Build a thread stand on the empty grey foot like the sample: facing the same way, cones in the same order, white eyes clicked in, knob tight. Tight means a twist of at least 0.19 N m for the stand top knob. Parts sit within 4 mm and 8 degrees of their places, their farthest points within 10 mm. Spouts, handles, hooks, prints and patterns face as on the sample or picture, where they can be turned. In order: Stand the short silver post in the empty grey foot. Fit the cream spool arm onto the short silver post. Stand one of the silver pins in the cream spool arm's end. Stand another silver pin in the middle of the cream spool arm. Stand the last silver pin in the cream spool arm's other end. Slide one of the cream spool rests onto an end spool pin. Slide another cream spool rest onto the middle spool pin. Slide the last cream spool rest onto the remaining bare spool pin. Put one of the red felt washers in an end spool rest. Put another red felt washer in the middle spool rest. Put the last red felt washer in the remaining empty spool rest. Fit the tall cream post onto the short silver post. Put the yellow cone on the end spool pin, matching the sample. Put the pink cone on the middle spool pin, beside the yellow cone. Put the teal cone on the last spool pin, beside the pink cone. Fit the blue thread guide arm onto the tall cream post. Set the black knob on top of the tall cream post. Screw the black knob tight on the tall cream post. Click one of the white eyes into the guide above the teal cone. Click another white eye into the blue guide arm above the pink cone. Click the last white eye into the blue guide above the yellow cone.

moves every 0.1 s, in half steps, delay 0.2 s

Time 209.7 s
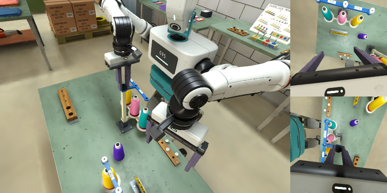C544 R484620383499600498407498464025e466552457 L525617306500600500421500562128e597550328

R504500502501608498500
R504500502501606498500
R502500501501606498500
R502500501499606497500e535472499
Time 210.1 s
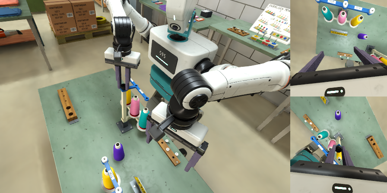C544 R484620383498600499410499543025e472546458 L525617306500600500421500562128e597550328

R502500501499608497500
R502500501501608498500
R502500501501606498500
R502500501501606498500
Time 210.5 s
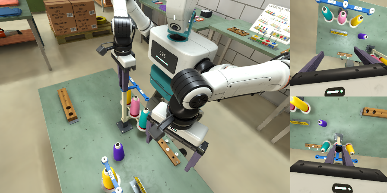C544 R484620384499600499469501595025e479540458 L525617306500600500421500562128e597550328

R502500501501606498500e532484496
R500500500501606498500e517492496
R500500500501608498500e515494495
R499500502501608498500
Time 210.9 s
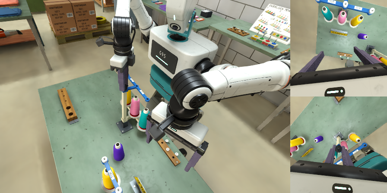C544 R484620383499600498547502588025e486536458 L525617306500600500421500562128e597550328

R501500503501600498500
R502500501503562499500
hold
R499500502503502499500
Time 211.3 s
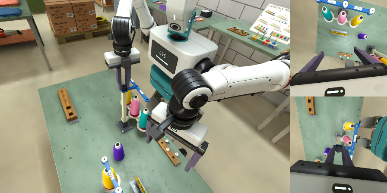C544 R484620383499600498595502532025e492534457 L525617306500600500421500562128e597550328

hold
R501500503503500499511
hold
hold
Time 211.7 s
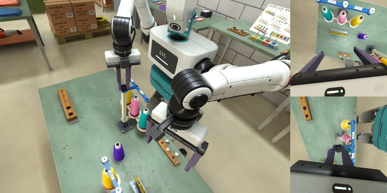C544 R484620383499600499596502529025e492534457 L525617306500600500421500562128e597550328

hold
hold
R498500499500500500500
R498500499500492500500
R500498500500454500500
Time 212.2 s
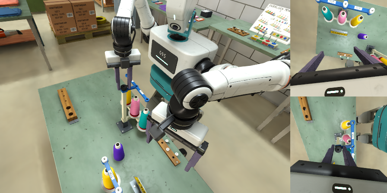C544 R484620384499600499596501529036e492534457 L525617306500600500421500562128e597550328

R500500500500416500500
R500500500502398501500
R500500500501394503500
R501500498499392502500
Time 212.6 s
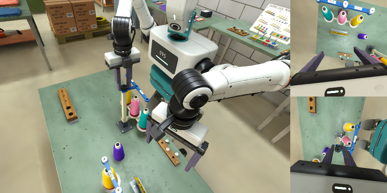C544 R484620384499600499575501566036e485537458 L525617306500600500421500562128e597550328

R500500500502392501500
R500500500502394501500
R500500500502394501500e468524499
R500500500502392501500
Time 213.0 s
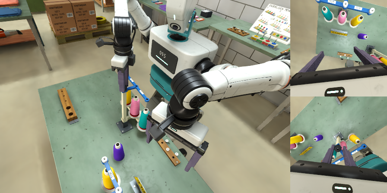C544 R484620383499600499503501600036e476543458 L525617306500600500421500562128e597550328

R500500500500392500500
R500502500500394500500
R500502500502394501500
R500500500502394501500e479524493
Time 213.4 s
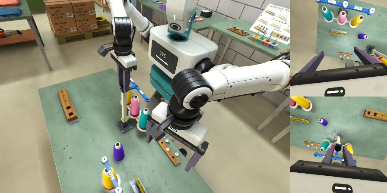C544 R484620384499600499422500563036e468549457 L525617306500600500421500562128e597550328

R500500500502394501500
R502500501502392501500
R500500500502392501500
R500500500500394500500
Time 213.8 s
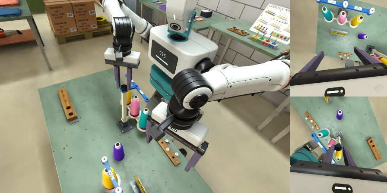C544 R484620384499600499400499497036e464555456 L525617306500600500421500562128e597550328

R500500500500394500500e486522496
R500500500502392501500
R500500500502392501500
R500502500502394501500
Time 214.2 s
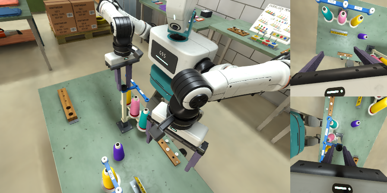C544 R484619384499600499433498425036e460561455 L525617306500600500421500562128e597550328

R500500500502394501500
R500500500502392501500e492520492
R500500500502392501500
R502500501502394501500
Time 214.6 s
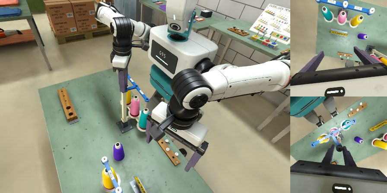C544 R484619383499600499508499400036e458566453 L525617306500600500421500562128e597550328

R501500498500394500500e495514496
R500500500500392500500e499498502
R500500500501392503500
R500500500501394503500
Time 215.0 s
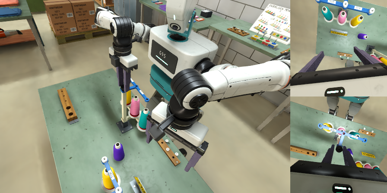C544 R484620383499600499578500438036e457569452 L525617306500600500421500562128e597550328

R500502500502400501500e496516494
R500500500500438500500
R500500500500478500500
hold
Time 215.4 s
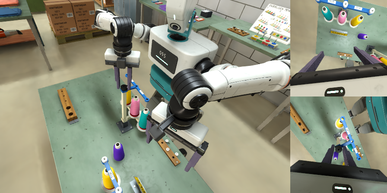C544 R484620384499600499600501507036e456571451 L525617306500600500421500562128e597550328

R500500500500500500464
hold
R500500500
hold
hold
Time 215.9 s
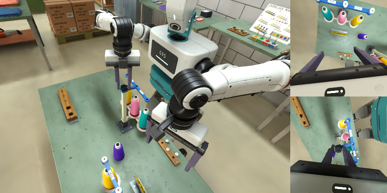C544 R484620384499600499599501512036e456572451 L525617306500600500421500562128e597550328

hold
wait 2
R500500500500548500500
R500500500500594500500
R500500500498608499500
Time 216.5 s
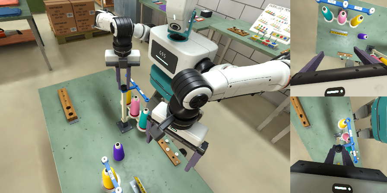C544 R484620384499600499600501507026e456571451 L525617306500600500421500562128e597550328

R500500500498608499500e509474510
R498500499500610500500
R497500501500610500500
R499500502500610500500
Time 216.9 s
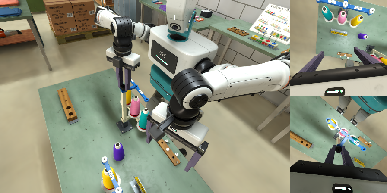C544 R485620383499600499574500432026e458566453 L525617306500600500421500562128e597550328

R499500502498610499500
R499500502501610498500e514470508
R500500500501610498500
R500500500500608500500
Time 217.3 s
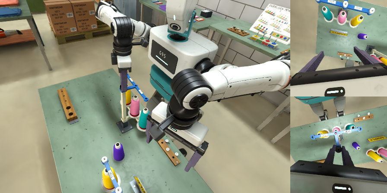C544 R484620383499600499499499400026e460561455 L525617306500600500421500562128e597550328

R499500502500608500500
R499500502498610499500e520470508
R502500501498608499500
R502500501500596500500
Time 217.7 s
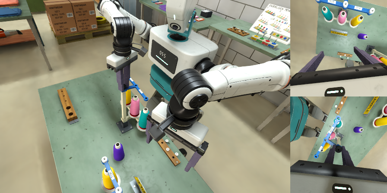C544 R484620383499600499426498433026e464555456 L525617306500600500421500562128e597550328

R502500501501582498500
R500500500498578499500
R500500500498578499500e521476507
R500500500498576499500
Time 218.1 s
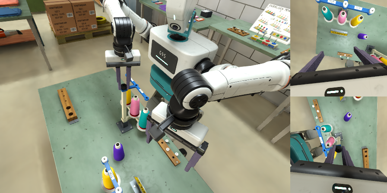C544 R484620383499600499400499496026e467550457 L525617306500600500421500562128e597550328

R502500501500576500500
R502500501500576500500
R500500500500576500500
R500500500500576500500e528478501
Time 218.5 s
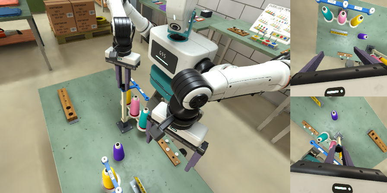C544 R484620383499600499415499552026e472546458 L525617306500600500421500562128e597550328

R500500500498576499500
R502500501500576500500
R502500501500576500500
R500500500500578500500
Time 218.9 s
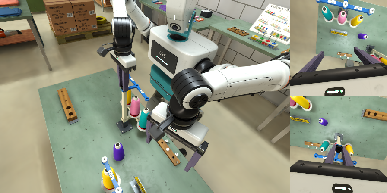C544 R484620383499600499457501590025e477541458 L525617306500600500421500562128e597550328

R500500500500578500500
R500500500500576500500e536482496
R499500502500576500500e526488496
R499500502501576498500e512494496
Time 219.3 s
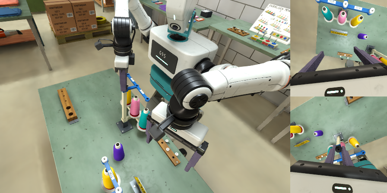C544 R484620383499600499514502599025e484537458 L525617306500600500421500562128e597550328

R500500500501576498500e501500498
R502500501501576498500
R502500501501576498500
R501500503501576498500
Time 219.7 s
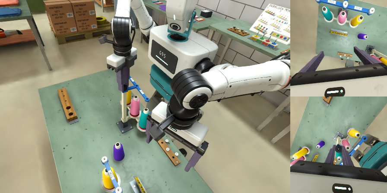C544 R484620383499600498566502575025e486536458 L525617306500600500421500562128e597550328

R502500501501572498500
R500500500501544498500
R500500500503516499500
hold
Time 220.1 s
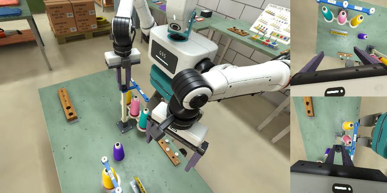C544 R484620383498600499595502530025e493534457 L525617306500600500421500562128e597550328

hold
R502500501500498500511
hold
R500500500
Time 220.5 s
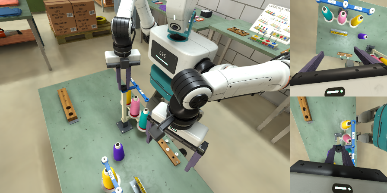C544 R484620383499600499596502527025e493534457 L525617306500600500421500562128e597550328

hold
hold
hold
R500500500500494500500
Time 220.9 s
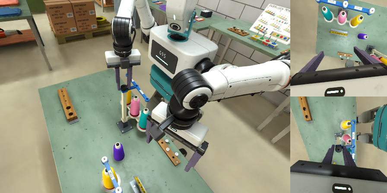C544 R484620383499600499596502528036e493534457 L525617306500600500421500562128e597550328

R500500500500456500500
R499500502502414501500
R499500502502396501500
R500500500500394500500
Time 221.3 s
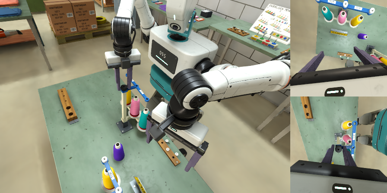C544 R484620383499600499587502549036e488536457 L525617306500600500421500562128e597550328

R500500500500392500500
R500500500502392501500
R501500498501394503500
R501500498501394503500
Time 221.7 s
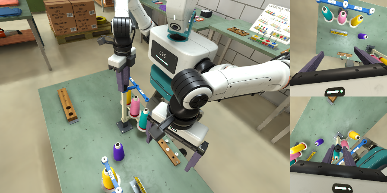C544 R484620384499600499524501597036e478541458 L525617306500600500421500562128e597550328

R500500500502392501500
R500500500502392501500e470526498
R500500500500394500500
R500500500502394501500
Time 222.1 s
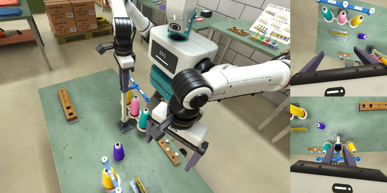C544 R484620383499600499445500584036e470547457 L525617306500600500421500562128e597550328

R500502500502392501500
R500500500502392501500e478526495
R500500500502394501500
R500500500502394501500
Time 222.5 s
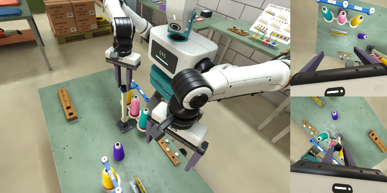C544 R484620383498600499400499508036e465553456 L525617306500600500421500562128e597550328

R500502500502392501500
R500500500500392500500e484524496
R502500501502394501500
R500500500502394501500
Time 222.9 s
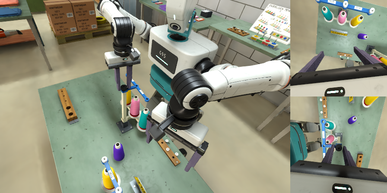C544 R484620383498600499420498441036e461560455 L525617306500600500421500562128e597550328

R500500500502392501500
R500500500502392501500e490522494
R500500500502392501500
R500500500502394501500
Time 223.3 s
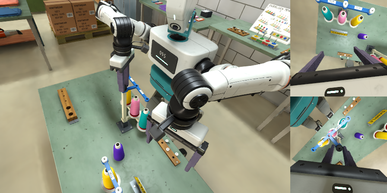C544 R484620384499600499488499401036e458565453 L525617306500600500421500562128e597550328

R500502500502394501500
R500502500502392501500e498512495
R500500500502392501500e504494502
R502498501502392501500
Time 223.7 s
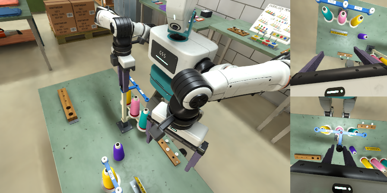C544 R484620383499600499564500423036e456570451 L525617306500600500421500562128e597550328

R502500501500392500500
R500502500500400500500
R498500499501438503500
hold
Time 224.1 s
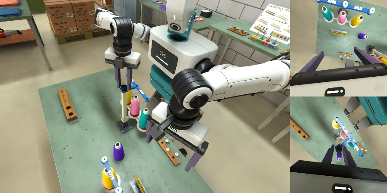C544 R484620384500600499600500493036e456572451 L525617306500600500421500562128e597550328

R500500500500498500500
R500500500500500500464
hold
hold
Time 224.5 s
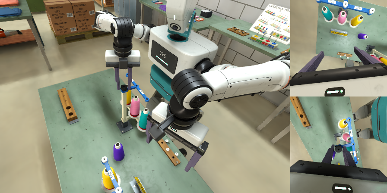C544 R484620383499600499599501511036e456573450 L525617306500600500421500562128e597550328

hold
hold
hold
hold
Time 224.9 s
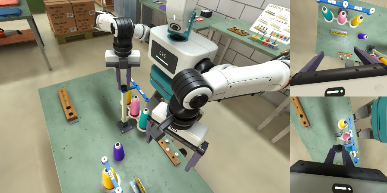C544 R484620383499600499599502512026e456573450 L525617306500600500421500562128e597550328

hold
R499500502498534499500e501488507
R499500502498568499500
R500500500498580499500
R500500500500580500500
R500500500500580500500
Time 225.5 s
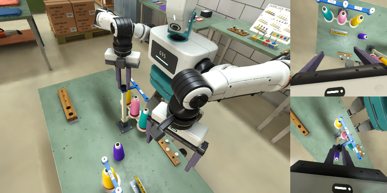C544 R484620384499600499596501472026e456570452 L525617306500600500421500562128e597551328

R498500499500582500500e507480505
R498500499500582500500
R499500502500580500500
R499500502500580500500
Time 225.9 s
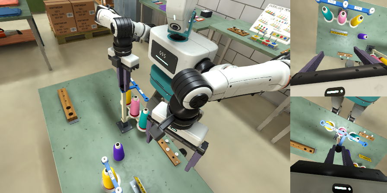C544 R484620383499600499562500421026e457566453 L525616306500600500421500562128e597550328

R499500502500580500500e510478506
R499500502501580498500
R500500500501580498500
R500500500501580498500
